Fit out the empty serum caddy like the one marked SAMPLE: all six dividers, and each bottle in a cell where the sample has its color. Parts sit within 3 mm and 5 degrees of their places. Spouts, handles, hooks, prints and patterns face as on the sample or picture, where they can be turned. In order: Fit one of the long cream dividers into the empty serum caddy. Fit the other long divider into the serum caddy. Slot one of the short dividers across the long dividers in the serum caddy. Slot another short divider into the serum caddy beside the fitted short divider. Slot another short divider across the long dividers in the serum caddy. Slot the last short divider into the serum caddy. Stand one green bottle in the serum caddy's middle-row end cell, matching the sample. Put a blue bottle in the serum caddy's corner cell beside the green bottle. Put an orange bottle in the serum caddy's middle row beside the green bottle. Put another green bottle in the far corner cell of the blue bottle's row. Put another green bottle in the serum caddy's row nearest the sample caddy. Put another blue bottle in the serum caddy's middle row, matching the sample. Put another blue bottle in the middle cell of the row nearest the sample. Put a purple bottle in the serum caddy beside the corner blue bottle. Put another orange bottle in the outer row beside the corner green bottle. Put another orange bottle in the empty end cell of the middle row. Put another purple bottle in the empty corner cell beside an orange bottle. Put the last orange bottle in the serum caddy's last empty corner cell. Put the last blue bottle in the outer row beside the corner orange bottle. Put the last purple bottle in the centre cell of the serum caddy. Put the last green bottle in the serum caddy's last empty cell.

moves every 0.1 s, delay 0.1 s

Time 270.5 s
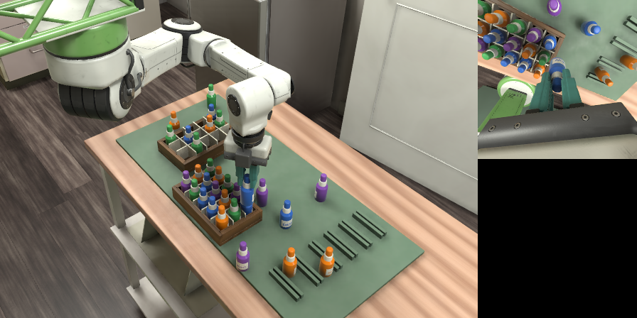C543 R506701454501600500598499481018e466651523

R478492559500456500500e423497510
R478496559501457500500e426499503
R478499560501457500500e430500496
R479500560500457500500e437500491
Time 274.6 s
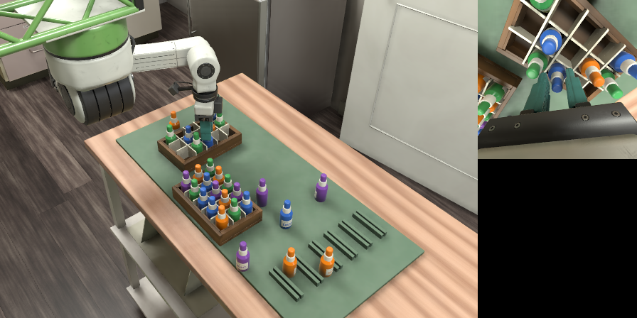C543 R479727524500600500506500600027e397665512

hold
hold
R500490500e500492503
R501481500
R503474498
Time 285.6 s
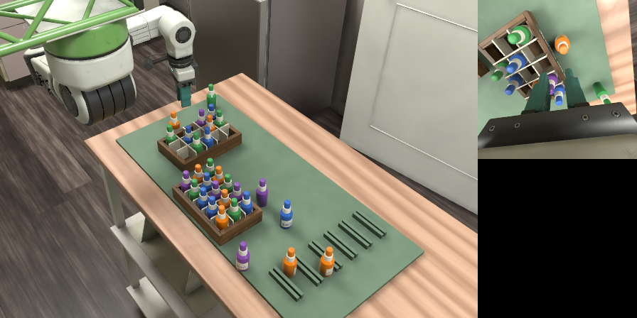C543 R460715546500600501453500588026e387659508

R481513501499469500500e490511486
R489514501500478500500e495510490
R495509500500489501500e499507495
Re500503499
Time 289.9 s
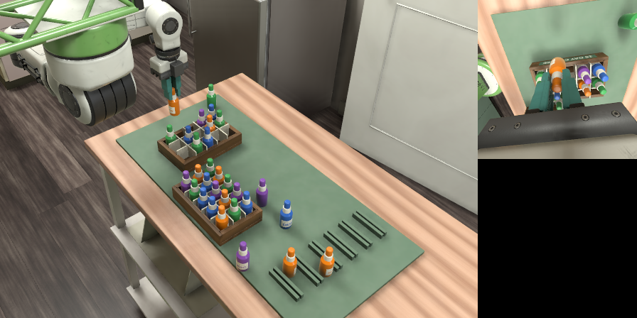C543 R454707544500600500578500562019e379646507

R502487495500543500500
R503488493500543500500e499485502
R504490491499543500500
R505492490500542500500
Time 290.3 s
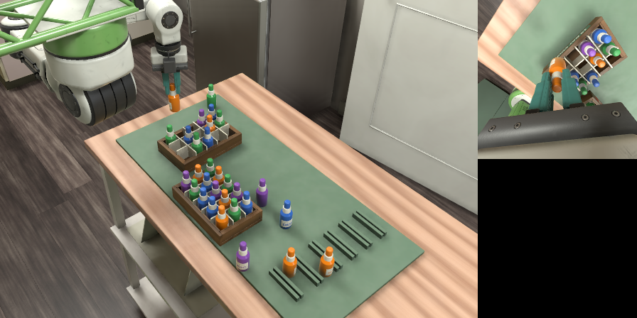C543 R455701541500600500600500504019e379641508

R506497489500538500500
R505500487500533500500
R505502487500527500500
R506503488500521500500e500498501
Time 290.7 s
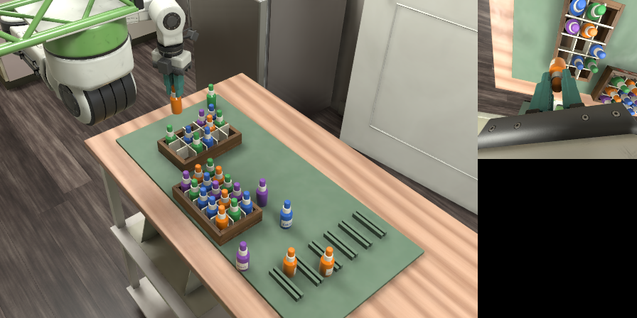C543 R457700536500600500588500453019e379638509

R505506490499514500500e502499502
R504507492499509500500
hold
R500501499
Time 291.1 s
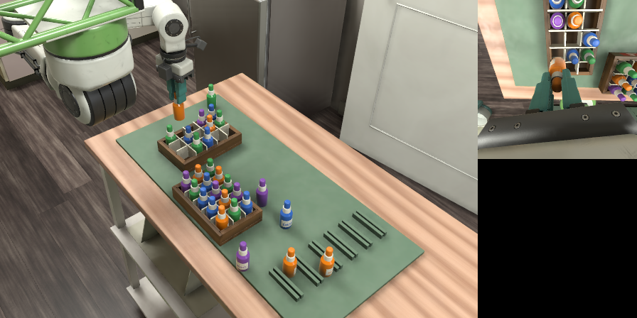C543 R459703532500600500577500436019e380638509

hold
hold
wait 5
R500508501
R501516502
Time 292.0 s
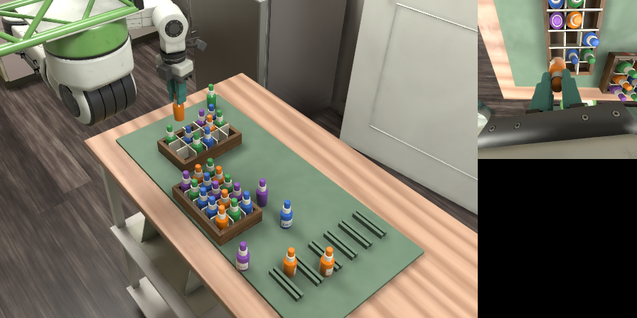C543 R459703532500600500577500437019e380639509

R502525501
R501529500
R500526499
R500520500
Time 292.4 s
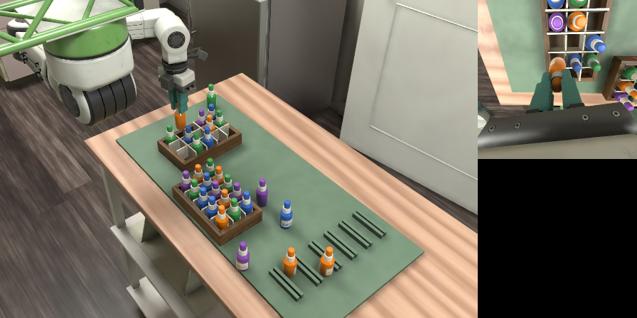C543 R459713533500600499577500437019e381644509

R500522500501500500500
R500526500
R500523500
R500516500
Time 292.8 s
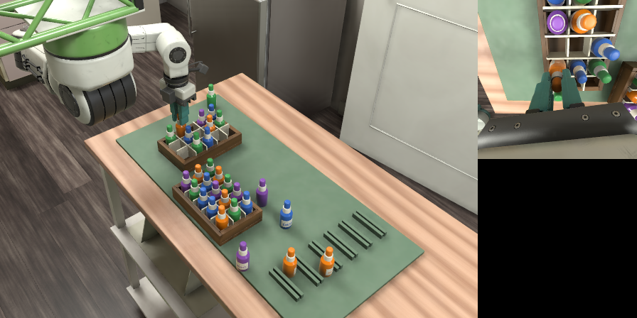C543 R459723533500600500577500437019e382650508

R500508499
hold
hold
R499500500500500500510
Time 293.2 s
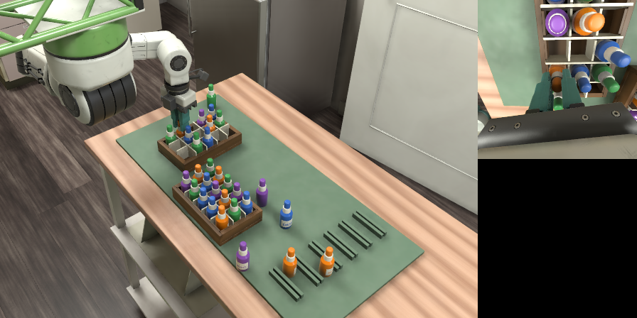C543 R459727533500600500577500437019e382653507

R499500500500500500508
hold
hold
hold
hold
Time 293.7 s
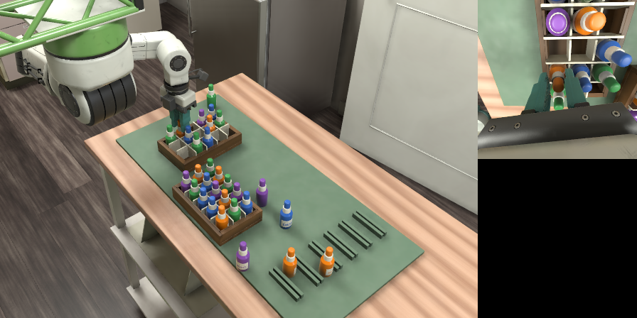C543 R459727533500600500577500437027e382653507

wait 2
R500492500
R501483500
R501475498
R503473494
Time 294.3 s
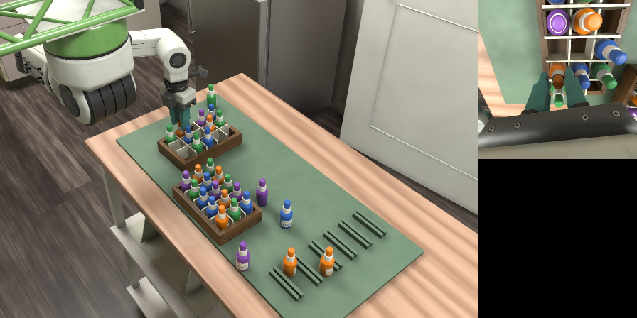C543 R459724533500600500577500437027e382651508

R511477482e504488506
R521485467500499500500e511493510
R529493455500498500500
R533498448499498500500
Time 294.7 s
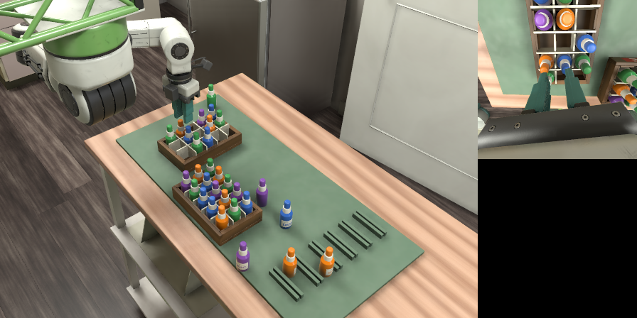C543 R464715525500600500578500437027e383646510

R534499445499498500500
R534500445500497500500
R534500446500496500500
R534500446500496500500
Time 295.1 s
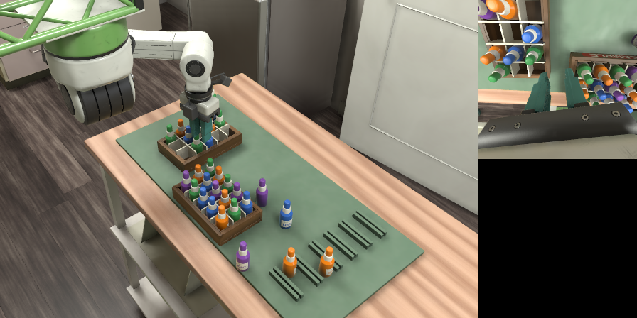C543 R478714503500600500580500440027e397652517

R534500445500496500500
R534500445500496500500
R534499445499497500500
R534499445499497500500e577507501
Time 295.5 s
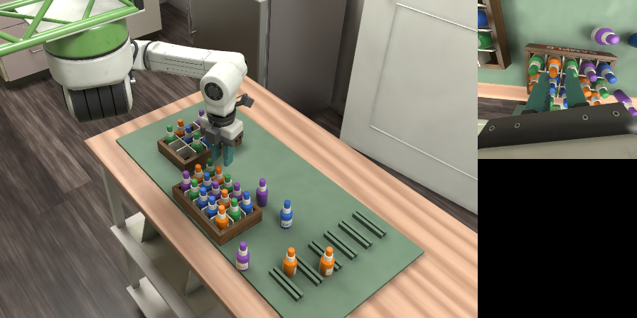C543 R493714480500600501583501445027e423661523

R534500446500496500500e579503495
R534500446500496499500e579499489
R534500445500496499500e579497481
R534500445500497500500e575501473
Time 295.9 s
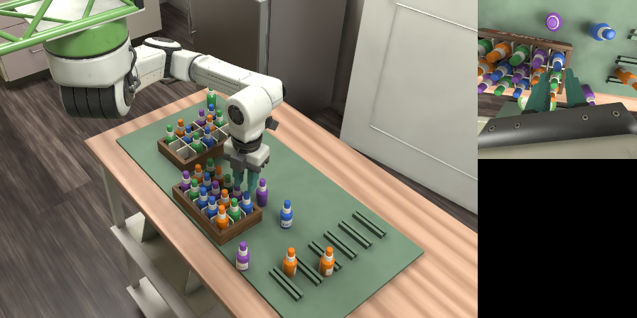C543 R508714457500600500586500449027e457663521

R534500445500497500500
R534501446499497499500
R531505450499497499500
R527511456
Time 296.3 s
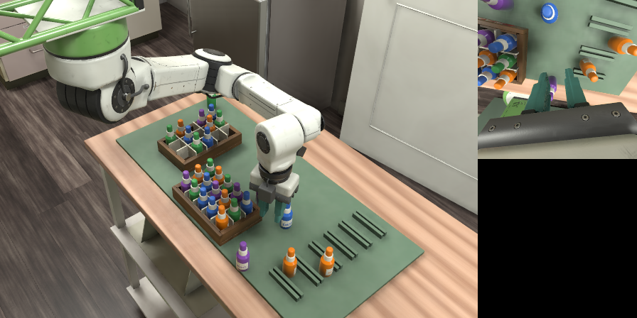C543 R523714434500600500588500453027e486665507

R518514470500499500500
R510514484
R504508495
R501503499
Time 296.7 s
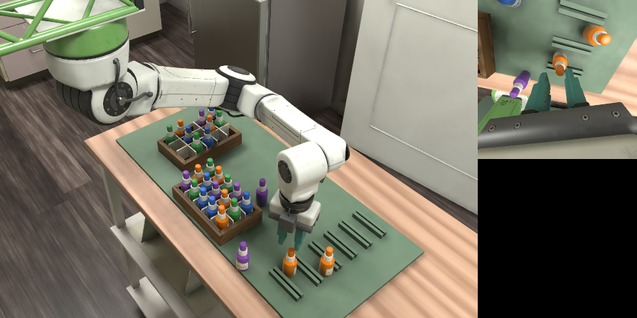C543 R531720420499600500589501455027e498668495

hold
hold
R501509501
R501518501
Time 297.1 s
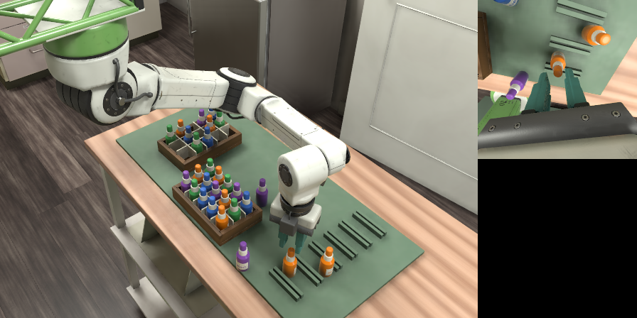C543 R531721420500600500589500455027e498669495

R501523500
R500521500
R500513500
R500504500
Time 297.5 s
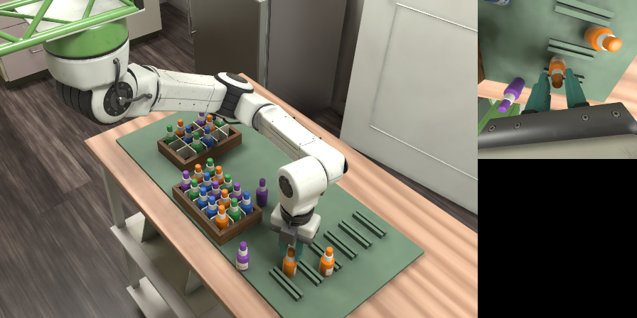C543 R532729420500600500589500455027e496673494

hold
hold
R499500500500500500473
hold
hold
R500499500
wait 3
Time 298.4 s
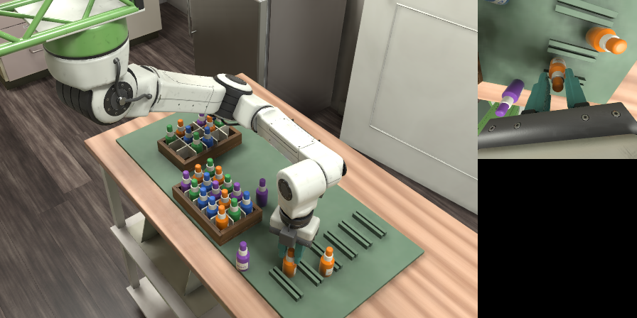C543 R532730420500600500589500455027e495673494

hold
R500500500
hold
hold
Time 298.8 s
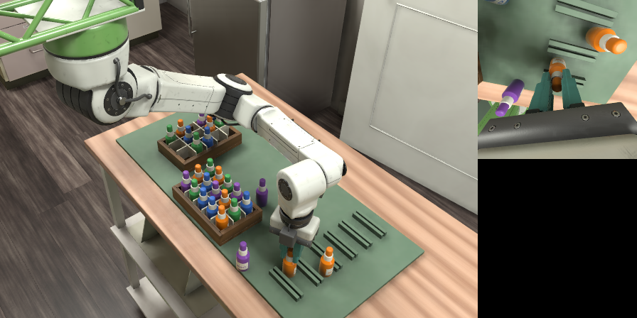C543 R532730420500600500589500455018e495673494

hold
R500492500
R499482501500498500500
R495467506500495500500e502486509
R490456514500492500500e502472518
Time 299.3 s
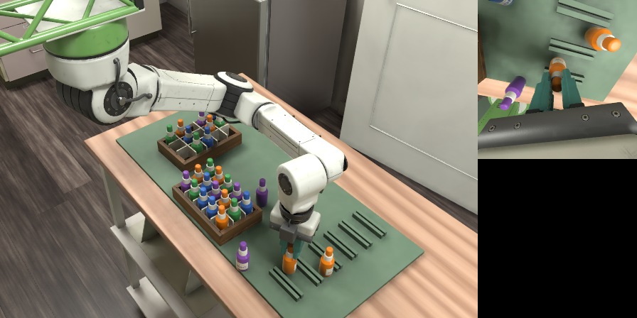C543 R531725420500600500590500457018e496672495

R482454526500486500500e493464528
R475458535500481500500e481459537
R469465542500476500500e466468540
R466472546500472501500e455472541
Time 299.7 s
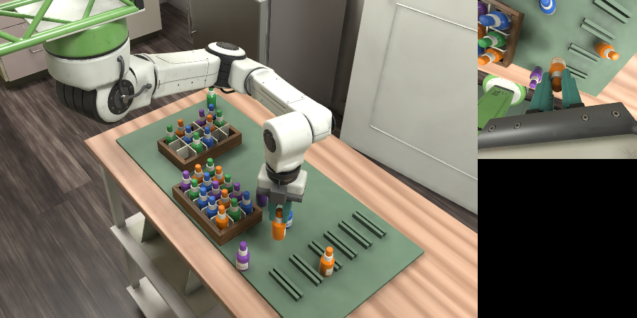C543 R523707432501600500598499478018e492658506

R464480549500470501500e444473541
R462486551500469501500e433481536
R461492552500468501500
R462496552500468501500
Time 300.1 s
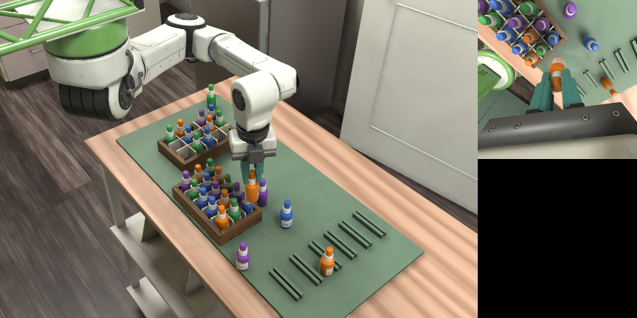C543 R507699453500600500598500522018e469648522

R463499552500469500500
R462500552501469500500
R462500552501469501500
R462500551500469501500
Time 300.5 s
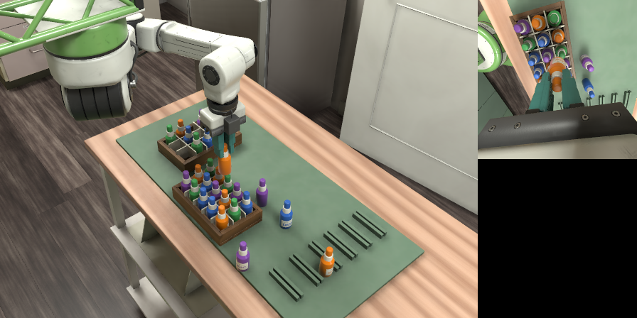C543 R491698475500600500577500564018e431648528

R462500552500469500500e421494479
R462499552500470500500e429493474
R462499552501471500500e439494471
R463500551501473500500e450495471
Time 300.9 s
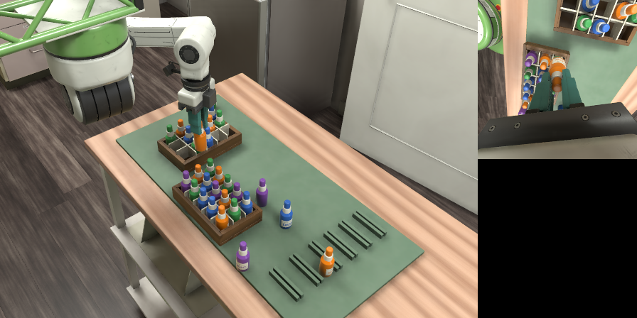C543 R474698497500600499542500591018e398647519

R465503548500477500500e459497473
R469506543500482500500
R478510530501488501500
R489511516501493501500
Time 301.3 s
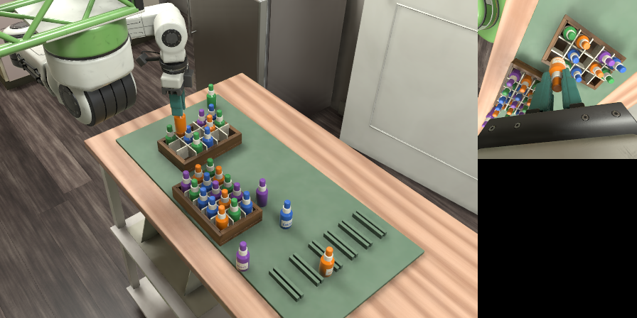C543 R460700517500600500511500599018e379646507

R496507506500497500500
hold
R500500499
hold
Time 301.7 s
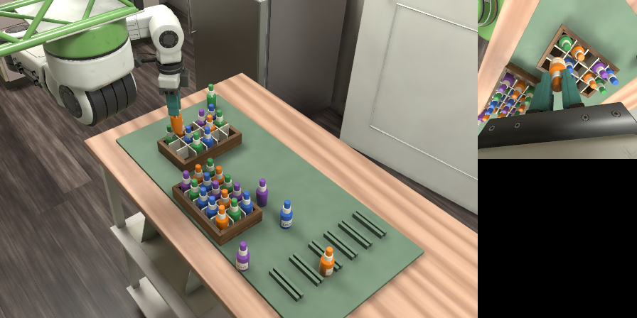C543 R458703519500600500507500600018e377647505

hold
hold
R499507499
R499516499
R499525499
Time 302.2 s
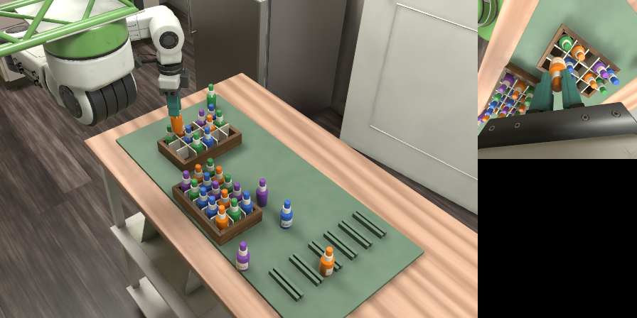C543 R458704519500600500507500600018e377648505

R500529499
R500525499
R500520500
R500522500
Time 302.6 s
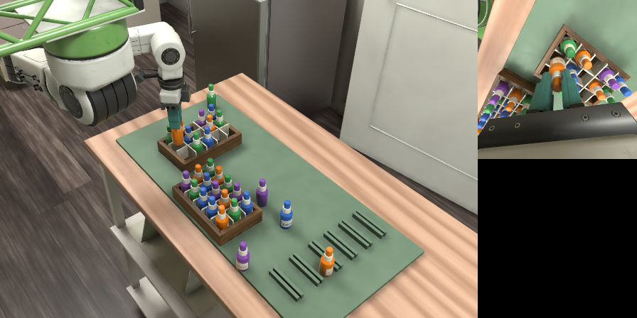C543 R458715519500600500507500600018e377654502

R500526500
R500523500
R500516500
R500508499
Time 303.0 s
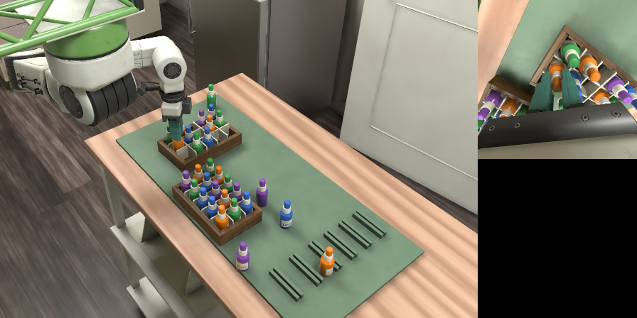C543 R458725519500600500507500600018e378659501

hold
hold
R499500500500500500510
R499500500500500500508
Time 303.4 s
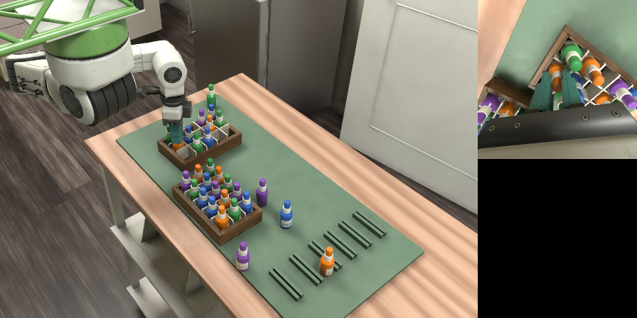C543 R458727519500600500507500600018e378661500

R500500500
hold
hold
hold
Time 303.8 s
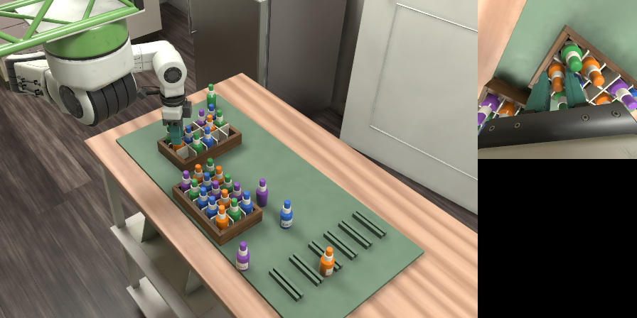C543 R458727519500600500507500600026e378661500

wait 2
R500492500e500492503
R500483500
R501475499
R503472494500499500500
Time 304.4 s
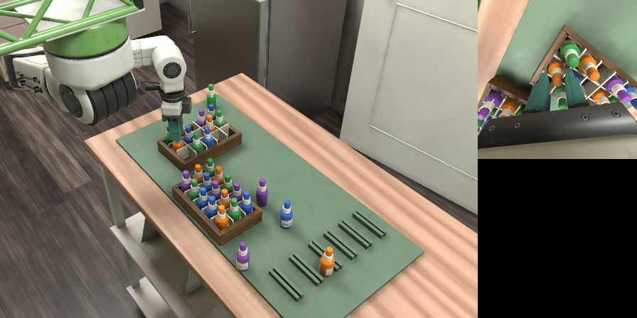C543 R458722519500600500507500600026e377658501

R510475481500498500500
R519483466500497500500
R526491453500495500500
R529497447500493500500
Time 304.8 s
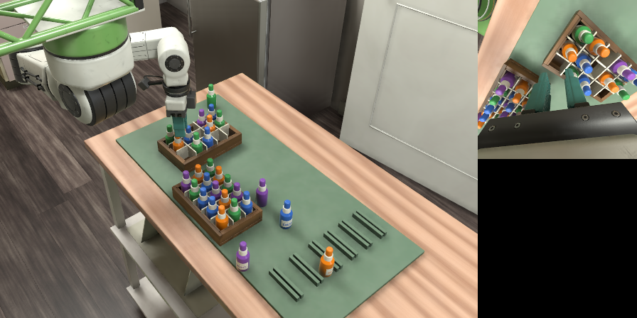C543 R464713509500600500503500600026e380656504

R530500444500492500500e542515522
R530500443499491500500e551507527
R529500442499491500500e561501530
R529500442500491500500e573497530
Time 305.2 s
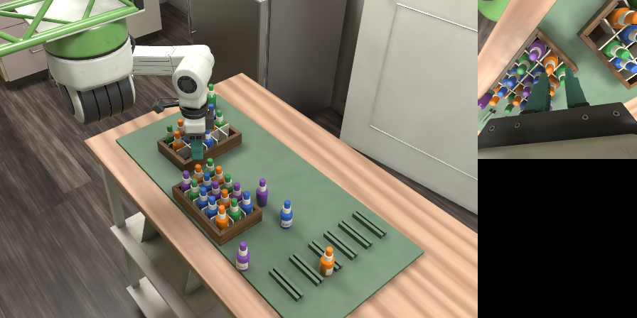C543 R477713485500600500491500600026e397661514

R528500442500491500500e583497524
R527499442499491500500e589502513
R526499441499491500500e590517498
R526500441499491500500e587526484
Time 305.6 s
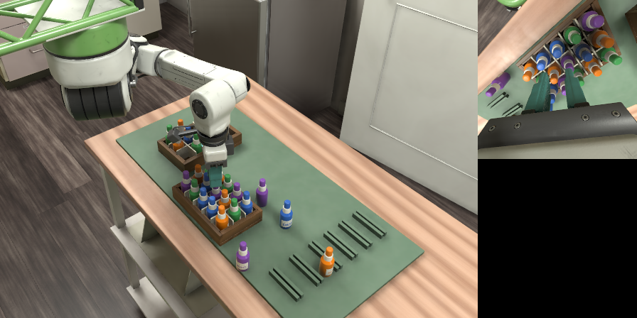C543 R489713460500600500479500598026e431661524

R525501442500491500500e591510479
R524501444500491500500e593487477
R522506447500492499500e582486471
R520513452499494499500e559503466
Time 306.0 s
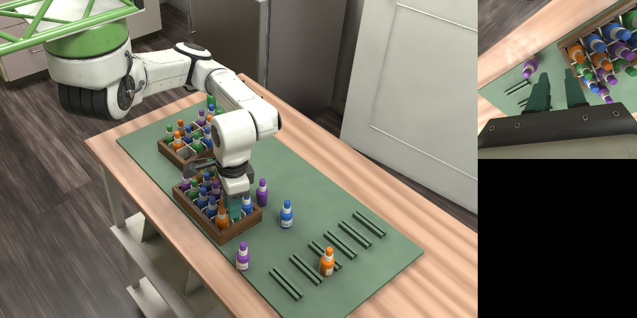C543 R499714436500600501467499594026e471664516

R513516466499496500500e532513473
R507515482499497500500
R502509494
hold
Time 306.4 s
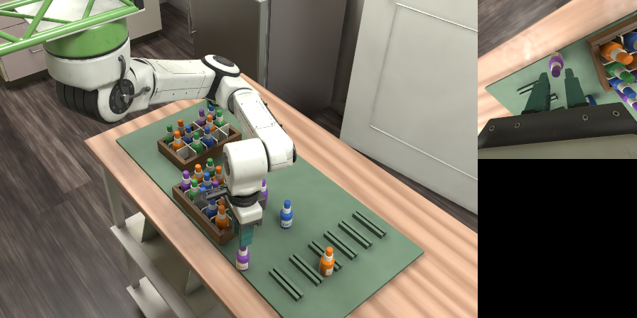C543 R504720424500600500461500592026e488667505

R500500500
hold
R500501500
R500508500
R500517499
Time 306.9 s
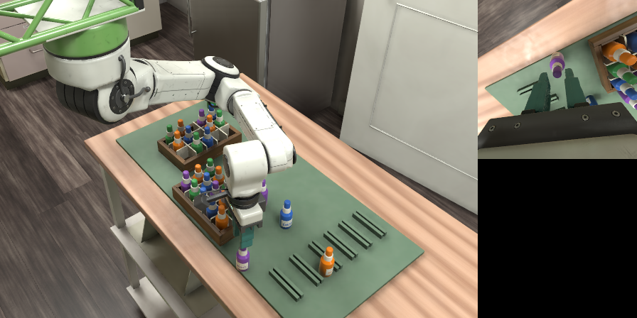C543 R504721424500600500461500592026e487668505

R500522499
R500522499
R500514500
R500505500
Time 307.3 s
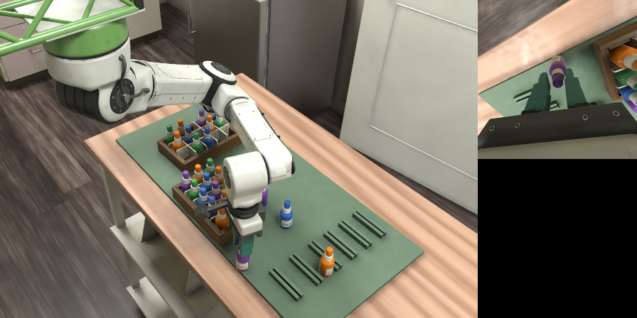C543 R504729424500600500461500592026e485672504

hold
hold
R499500500500500500474
hold
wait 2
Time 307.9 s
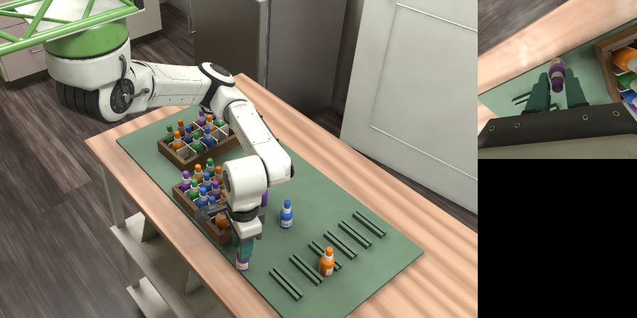C543 R504730424500600500461500592022e484672504

hold
hold
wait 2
R500491499
R500481500500502500500e509488501
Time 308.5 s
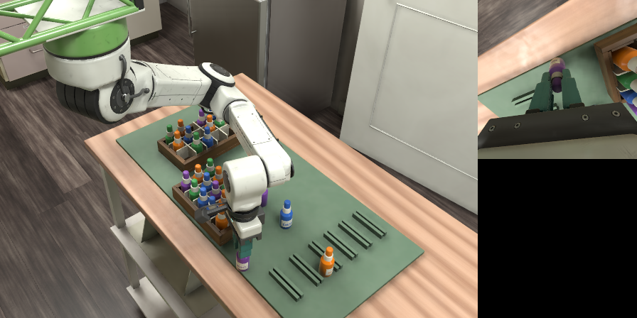C543 R504730424500600500461500592019e484672504

R499465503500507500500
R496453509500513500500
R490451522500521500500
R484455537501529500500
